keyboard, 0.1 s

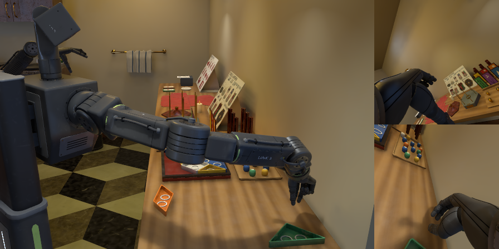R 319 522 877, -5 100 -5, 63 7 77, 14, tips 12 26 104, 20 52 105, 6 53 105, -8 34 55, -18 33 50. L -510 208 1573, 57 76 31, -67 64 -36, 81, tips 13 10 103, 18 -89 104, 3 -90 105, -11 -90 102, -24 -88 86. Base. Camera 606, 0 31 95, 100 0 0

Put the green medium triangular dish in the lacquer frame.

R> f3 x1
